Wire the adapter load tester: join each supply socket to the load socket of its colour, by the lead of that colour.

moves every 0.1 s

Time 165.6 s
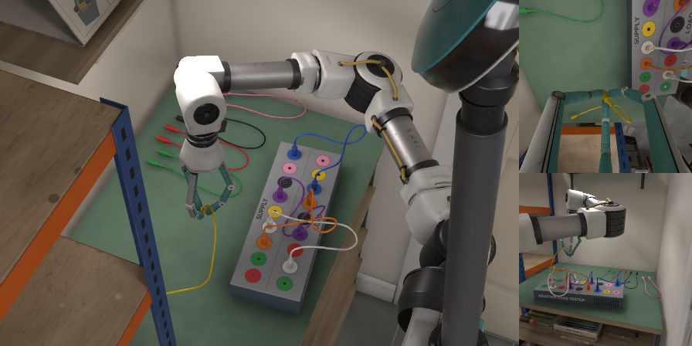C552 R467827483498599485558489419008t500489697i509505697m492505697e550778521

R568495537482511482500
R568505536486509484500
R565514534489507486500
R552528525493504491500i478489490m522490490e543513505
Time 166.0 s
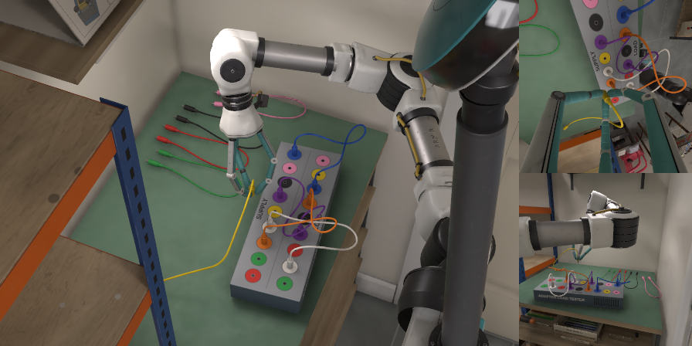C552 R491828495513593466543463418008t500489697i509505697m492505697e568783525

R535539516497502495500e535512502
R518540507
R508533502
R503520499t500507498i486493494m514494494
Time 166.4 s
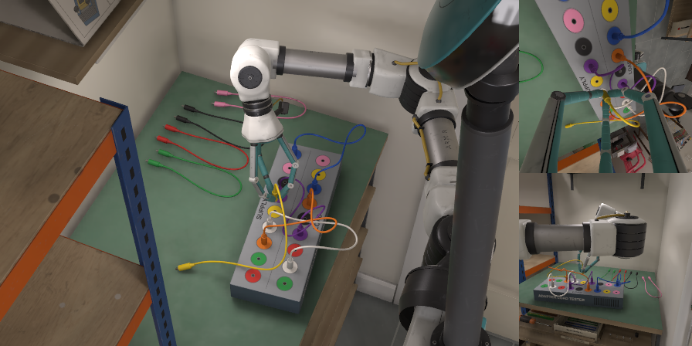C552 R501841499517591462540459418008t500489697i508506697m492506697e577786526

hold
R500501499
hold
hold
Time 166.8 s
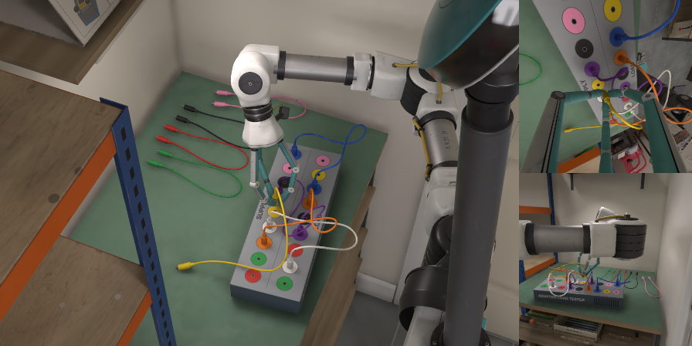C552 R501843499517591463540459418009t500488698i509506697m492506697e577787526

R500506499501500502500
R500513499503500503500
R501516499
R501514499
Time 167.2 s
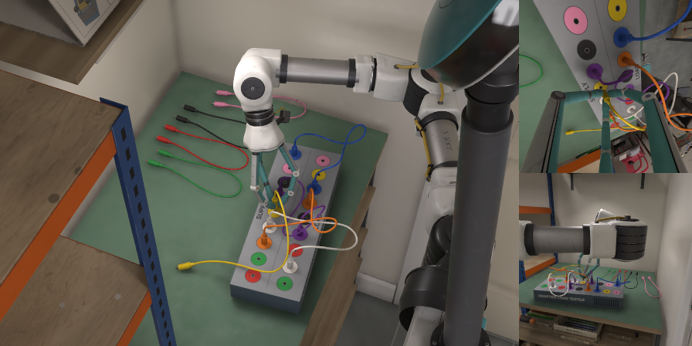C552 R500847500515592465541462417009t500488698i509506697m492506697e579788526

R500512499
R500511500500500501500
R500508500
Rt500510497i484490493m515492494
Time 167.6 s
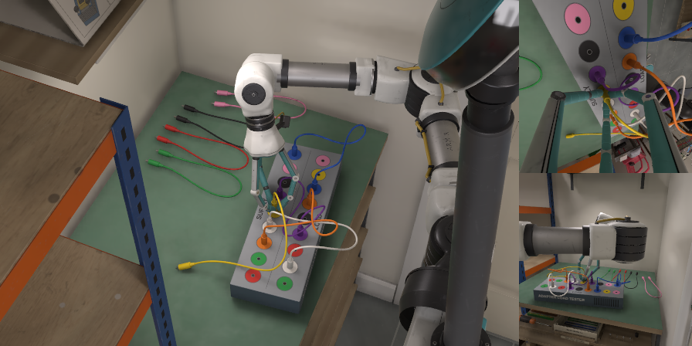C552 R500851500514593465541463417008t500489697i507507697m494506697e579789526

Rt500511496i482488492m517490492
Rt500513495i480487490m519488491
hold
Rt500510497i484489493m515490493
R501501498t500505499i490491496m510493496
R501500498t500503500i494494498m506496498
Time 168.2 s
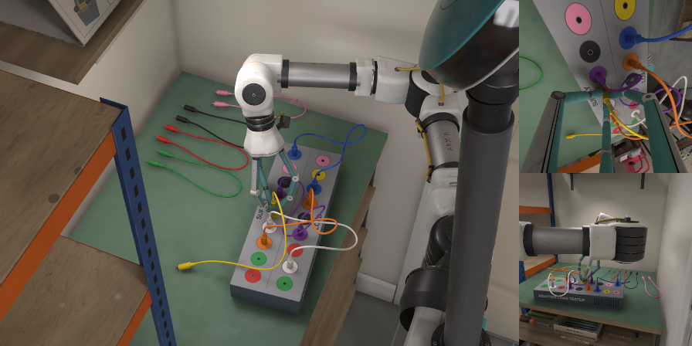C552 R500851500513593465541463417007t500489697i507507697m494506697e579789526

R501499498502500500500t500501499i498498499m502499499
R502499497505500501500t500501499i500501500m500501500
R503498496510500504500t500500499i500501500m499501500
R503495494514500506500t500499500i501501500
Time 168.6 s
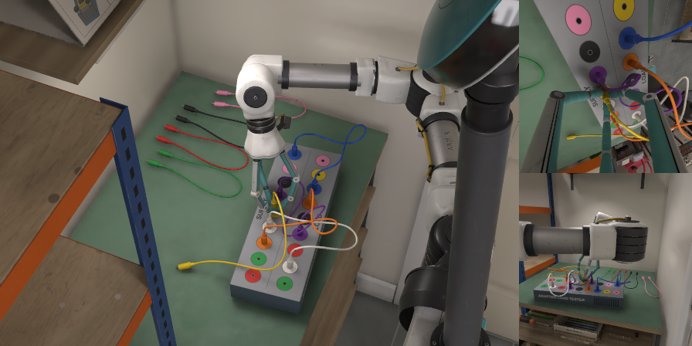C552 R500851500512595470542467415011t500488697i508508697m492508697e581788526

R504491492520499508500m499500500
R503486491522499509500t500499500
R502482492520500508500
R502482494514500505500
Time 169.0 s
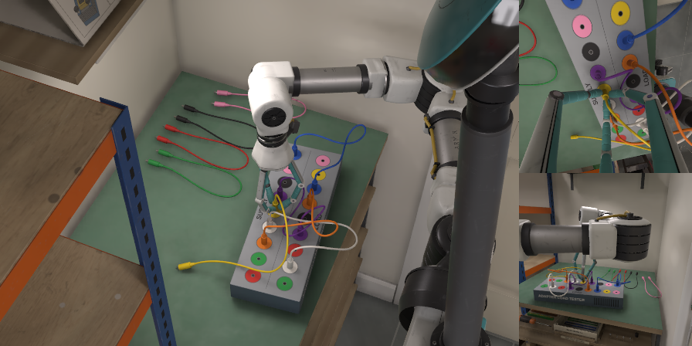C552 R501848499502600493545493411012t500486697i509509697m491508697e584786526

R501487497508500503500i502500500m498501500
Rt500499501m497501501
R501497499t500497501i504501501m495501501
Rt500496502i505501502m495501502
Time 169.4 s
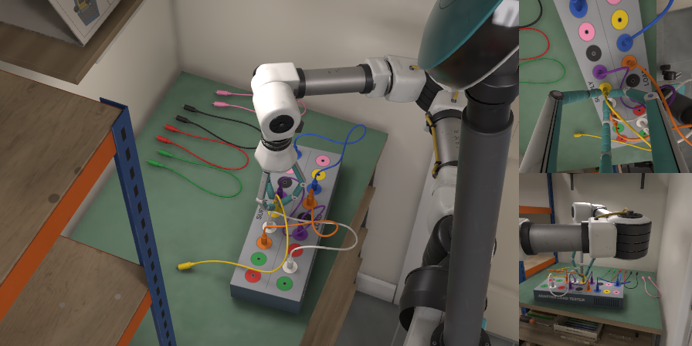C552 R501845499500600500545500411017t500485698i511509697m488509698e584785526

hold
Rt500498501i503500501m497501501
hold
Rt500502500i499499500m502498500
R500498499t500504500i496498500m504497500
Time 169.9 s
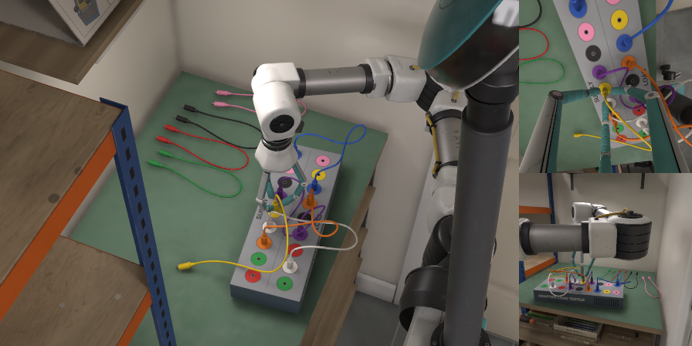C552 R501845499500600500545500411022t500483699i515509699m485509699e585785526

R500497499t500504500
Rt500504500i497498500m504498500
Rt500504500i497498500m504498500
Rt500504500i497498500m504498500
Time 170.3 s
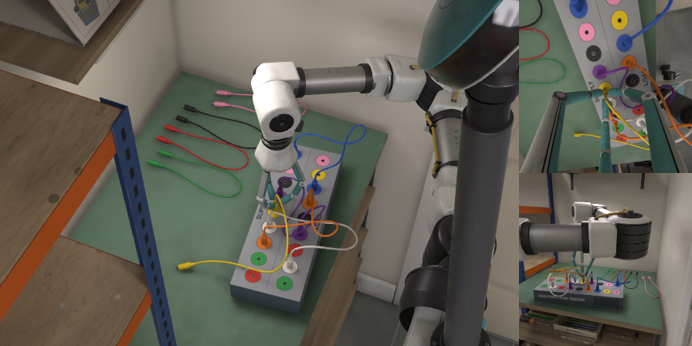C552 R501844499500600500545500411010t500489699i511506699m491506699e584785526

Rt500504500i497498500m504498500
Rt500504500i497498500m504498500
Rt500504500i497498500m504498500
Rt500501500i499500500m501499500
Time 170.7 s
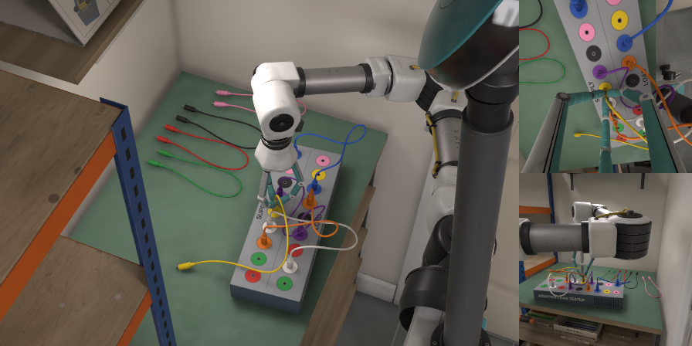C552 R501844499500600500545500411005t500492700i508505700m493505700e584785526

Rt500504498i494497497m506496497
Rt500508496i489494495m511493494
Rt500511495i487492494m514491493
R500500500t500511496i487492494
R499503501i487492495
R499507501
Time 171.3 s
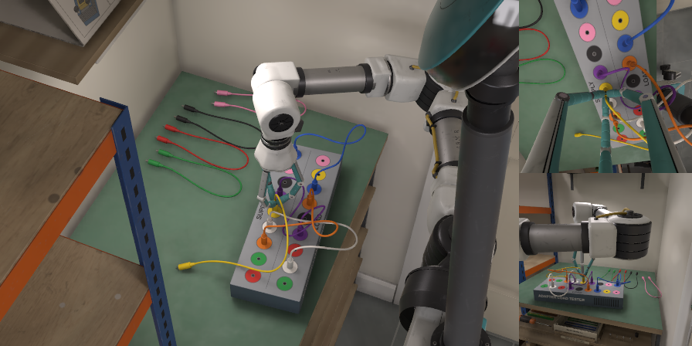C552 R500845500500600500545500411002t500493698i507504698m495504699e584785526

R500510500
R500515500
R500518500500500499500
R500517500
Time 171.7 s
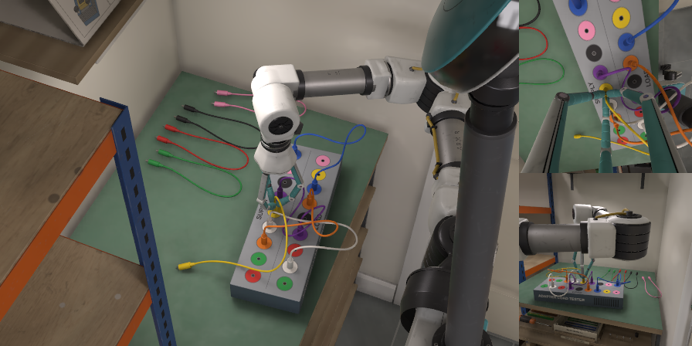C552 R500847499500600500545500411002t500493698i507504698m495504698e584785526

hold
R500513501
hold
hold
hold
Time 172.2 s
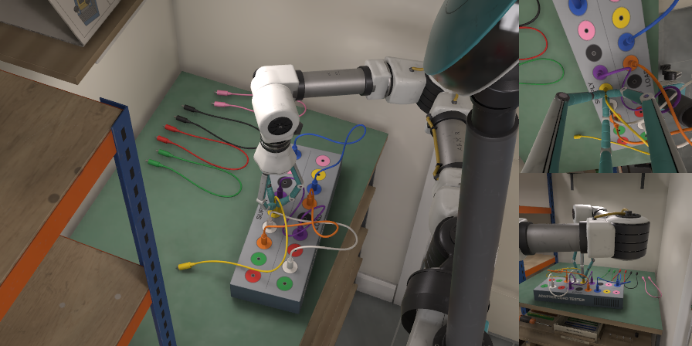C552 R500847499500600500545500411002t500493698i507505698m495504697e584785526

R501505501t500510497i487492496m512492496
R501496501t500505498i491495498m508494498
R501486500t500496500i501500500m498500500
R500474499t500488501i509504501m490504501
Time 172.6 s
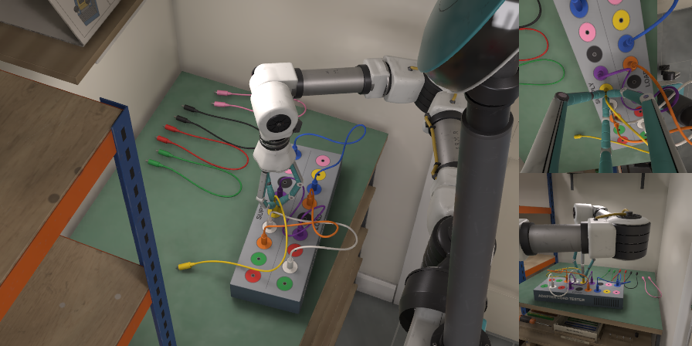C552 R500845500501600500545499411006t500491698i508505698m493505699e584785526

R498458497t500487502i510505501m489505501e493487500
R492447492500498501500t500493501e486483500
R477448483501490502500i503501500m497502500
R461457473501479504500
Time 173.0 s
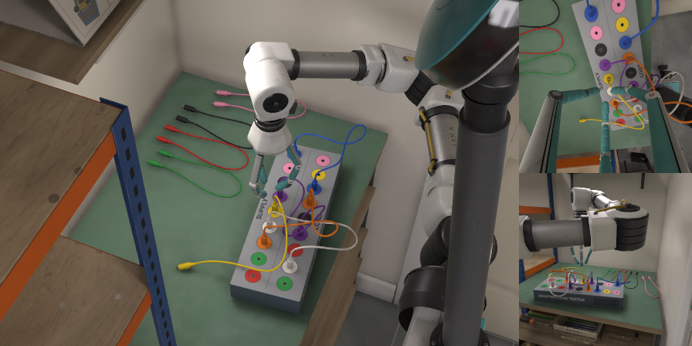C552 R495828497499600500550501414026t500481700i517510699m483510699e579780526

R447476464502467506500
R441496460502460508500
R442518461504456509500
R448535464505454510500e467511495
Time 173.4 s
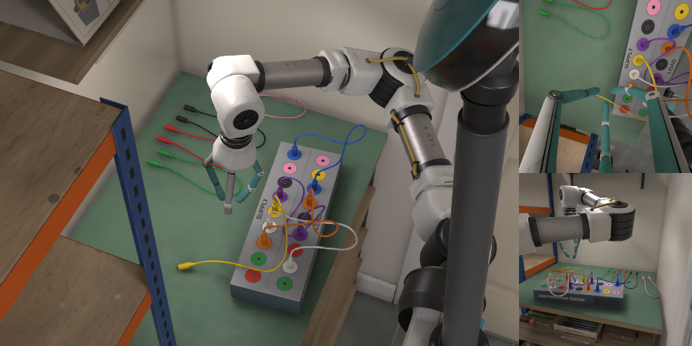C552 R475828484490599501584509446026t500481700i517509699m483510699e560778524

R456550469506455510500e476517496
R463558474506458510500e485522498
R469559479506466508500e487524498
R474554482504475506500e487523497
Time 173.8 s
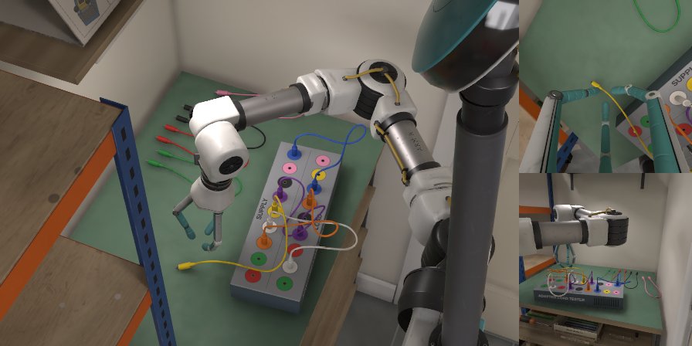C552 R461847476480598500598520492026t500481700i517509699m483510699e551784522

R480542485503486504500
R486531489
R492517493
hold
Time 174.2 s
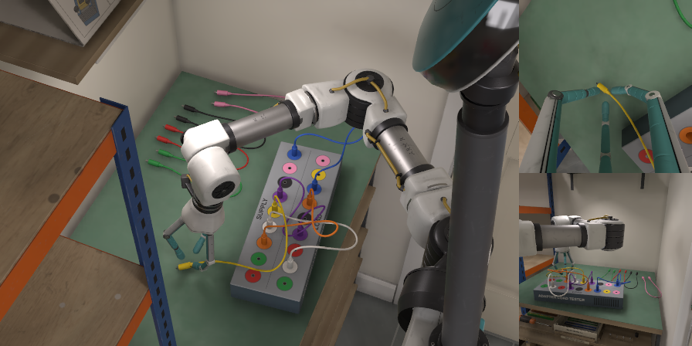C552 R456858472478597500597522501026t500481700i517509699m483510699e546789521

hold
hold
hold
R497512499
R494524498500501500500
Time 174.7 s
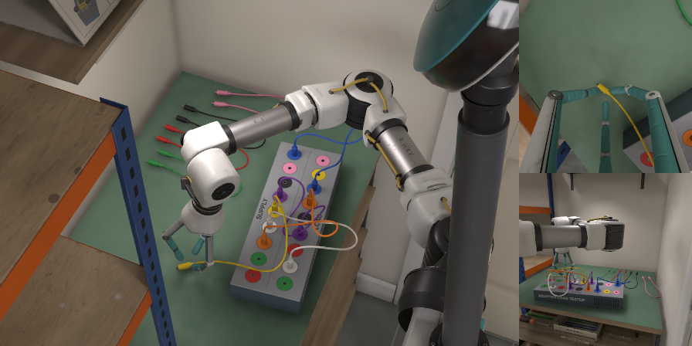C552 R455860472477597500597523500026t500481700i517509699m483510699e546789521

R494529498
R496522498
R498511499500500501500
R500505499500500501500
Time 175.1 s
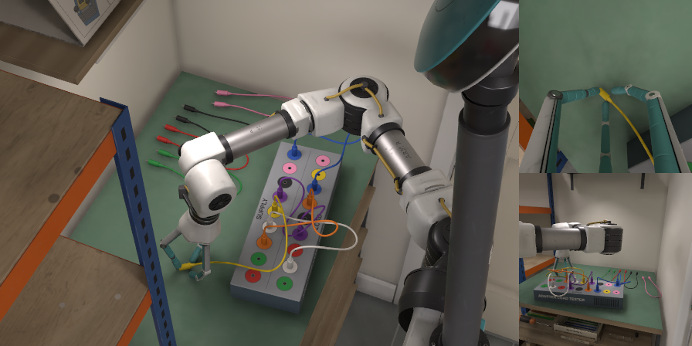C552 R453866472477597500597523500026t500481699i517509699m483510699e545793520

R500505500500500502500
R500504499500500502500
R501504499500500503500
R501504499500500504500t500497501i498499500m502499500
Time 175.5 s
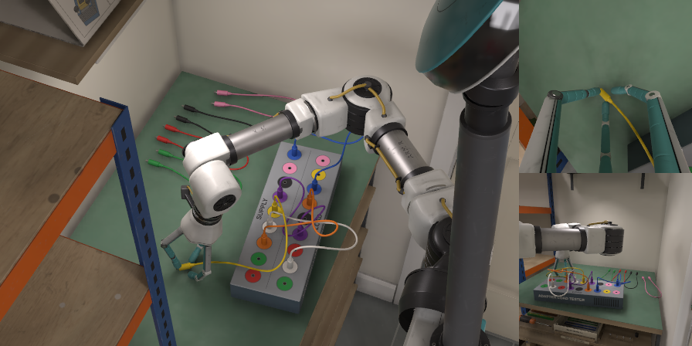C552 R453867472473596500596527500025t500482699i517509699m483510699e546793521

R500505500500500506500t500501500i497499499m503498499
R499505500501500509500t500505499i492496498m508495498
R498504500501500511500t500506498
R499503499500500512500t500504499
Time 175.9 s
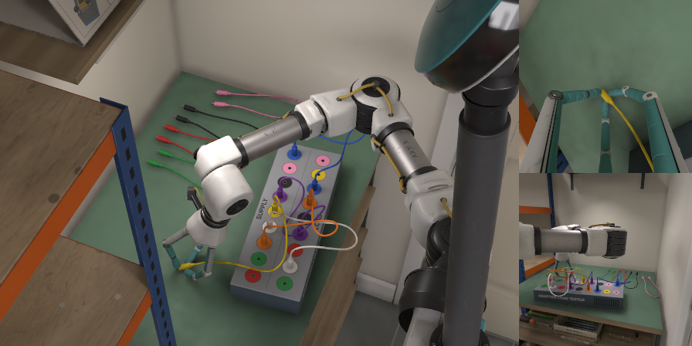C552 R452867472462593500593538500014t500485697i511506697m489506697e551794522

R499503499500501511500
R499502499500500510500t500504500i496497499m504497499
R499498499500500508500t500505499i494496498m506497498
R500493499500500506500t500506499i493496498m508496498
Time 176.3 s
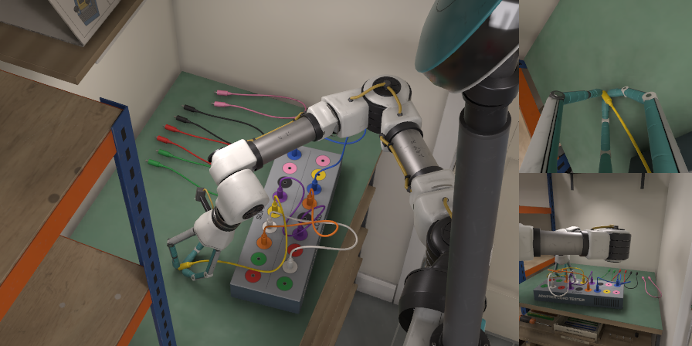C552 R451867472452588500588548500011t500487698i510505697m491506697e557796523

R500483499t500507498i491495497m509495497e507492502
R501476498t500507498i491495497
R501478499m508495497
hold
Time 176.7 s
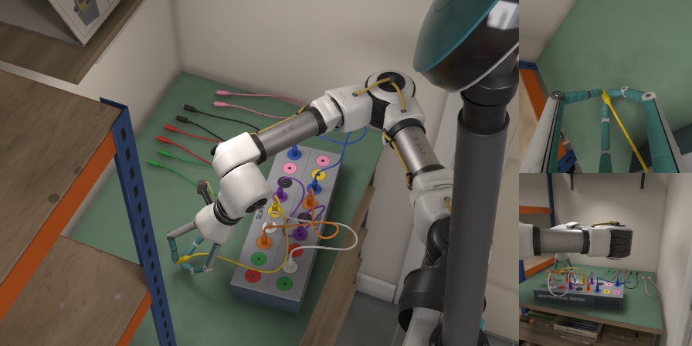C552 R451860472450587500587550499009t500488698i509505697m491505697e558793524

hold
hold
R504487501t500509497i488494495m511493495
R508473504t500514495i482490492m518490492
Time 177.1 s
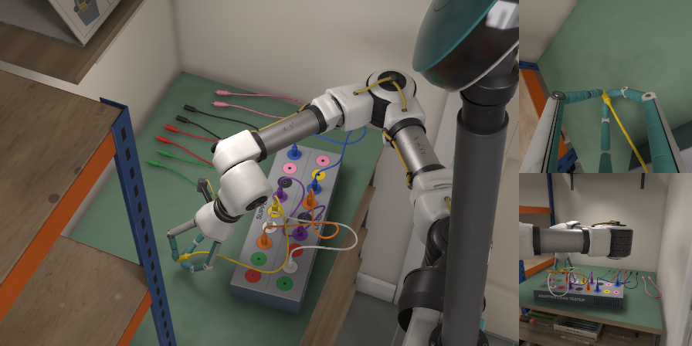C552 R451858473450587500587550499009t500488698i508505697m491505697e559792524

R514454509498503499500t500515494i481489491m519489491
R519442512494507496500t500516494i481488491m520488491
R523436516489513493500
R528437520485518489500i480488491
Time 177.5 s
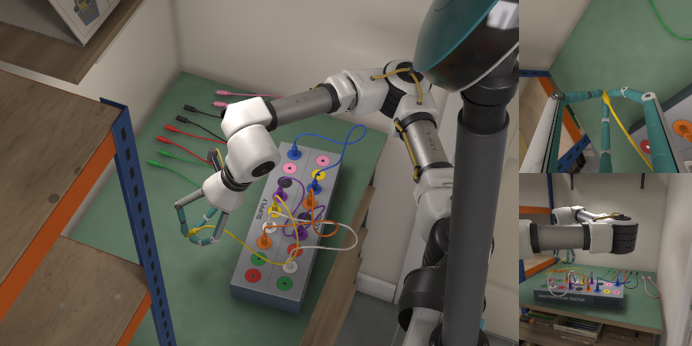C552 R458839478455589498588545487007t500489697i508505697m492505697e565787525

R536447527482523486500e527486503
R545460533480526484500e533489502
R552476539480528483500
R555488541480530481500
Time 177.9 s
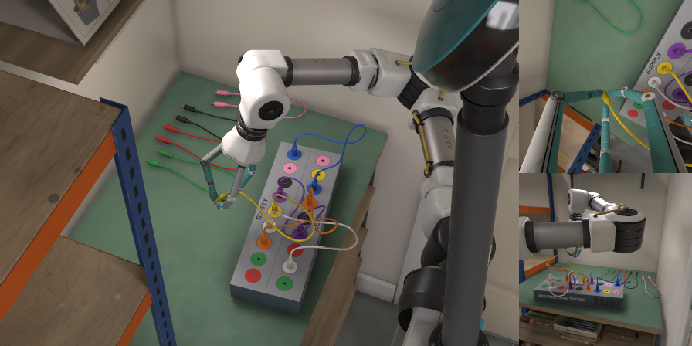C552 R475827489470595488585521451007t500489697i508505697m492505697e575783526

R556495542482531479500
R556498542483532478500
R557498542486531477500
R558499542487530477500
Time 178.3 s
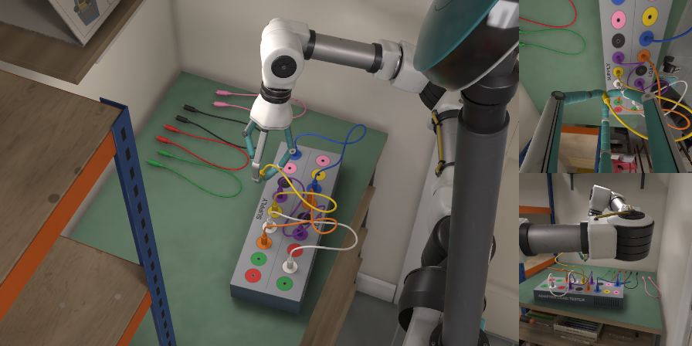C552 R496826504488596476561488421007t500489697i508505697m492505697e588784526

R558499542490528478500
R557501542491525479500
R556507540494521482500
R553516537496515486500
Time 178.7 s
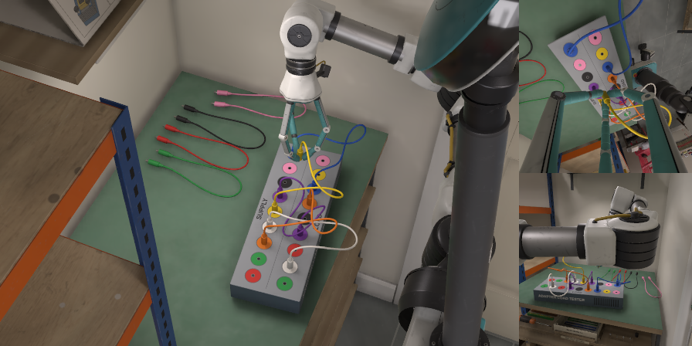C552 R514827516501595468533469411007t500489697i508505697m492505697e597785524

R541530528498509491500
R527539518
R513539508
R505531502
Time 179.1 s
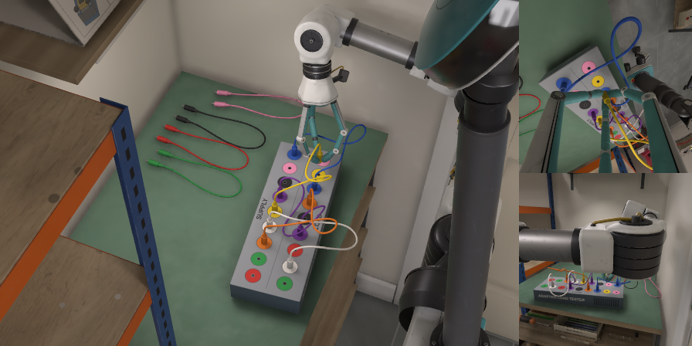C552 R526841525506594465523465409007t500489697i508505697m492505697e605787522

R502517499
hold
hold
hold
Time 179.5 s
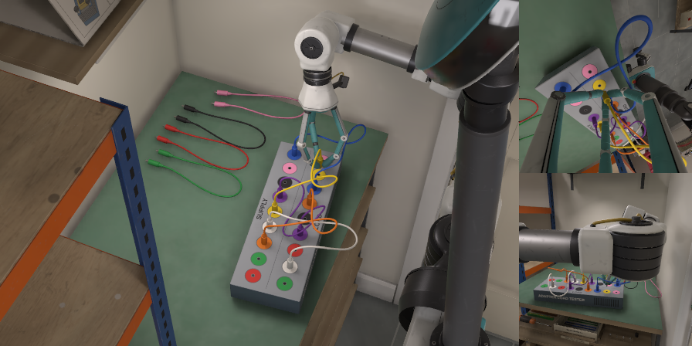C552 R526844525506594466524465409007t500489697i508505697m492505697e606788522

hold
R500499499
hold
hold
hold
